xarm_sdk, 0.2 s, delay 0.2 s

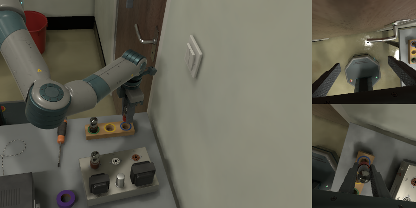R 474 -446 84, 1 0 -100, 18 -98 0, 31. L 514 -95 383, 0 0 -100, 0 -100 0, 128. Camera 225 -1294 1063, 27 65 -71, 96 -25 14
right.set_servo_cartesian([474.1, -445.5, 83.6, 179.9, -0.3, 10.7])
right.set_gripper_position(203)
left.set_servo_cartesian([514.1, -94.7, 383.2, -179.9, 0.1, 0.0])
left.set_gripper_position(850)

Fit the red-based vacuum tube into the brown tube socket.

right.set_servo_cartesian([474.4, -445.2, 131.3, 180.0, -0.1, 10.7])
right.set_gripper_position(137)
left.set_servo_cartesian([513.9, -94.6, 383.3, -180.0, 0.0, 0.0])
